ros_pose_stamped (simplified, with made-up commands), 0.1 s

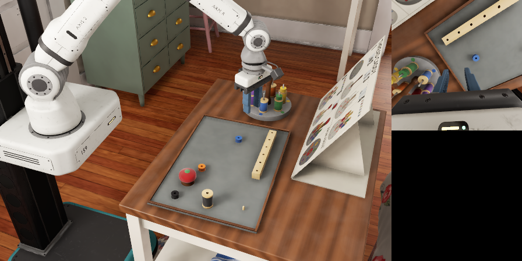R 587 243 882, 0 0 -100, -42 -91 0, 34. Base. Camera 842 -811 1595, -31 74 -60, 93 36 -3
pose: {position: {x: 0.5865, y: 0.2433, z: 0.8816}, orientation: {x: -0.976, y: 0.216, z: 0.000, w: 0.001}}
gripper: {position: 0.0344}
base: {forward: 0.0000, left: 0.0000, turn_left: 0.000}

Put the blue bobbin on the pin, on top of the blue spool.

pose: {position: {x: 0.5718, y: 0.2014, z: 0.8545}, orientation: {x: -0.971, y: 0.238, z: 0.001, w: -0.003}}
